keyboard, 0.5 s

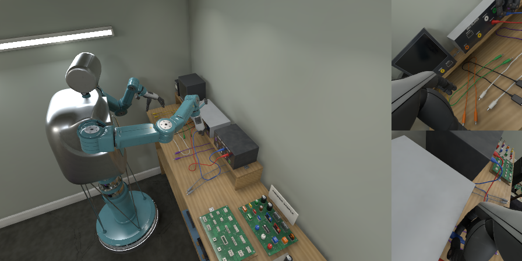R -4 801 997, -2 90 43, 28 42 -86, 0, tips 16 36 105, 19 56 108, 7 45 62. L -314 757 1217, 0 100 0, -92 0 -40, 96, tips 15 12 123, 21 -106 124, 4 -106 125. Base. Camera 1743, -2 62 78, 100 4 0

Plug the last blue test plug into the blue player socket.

R> d3 w1
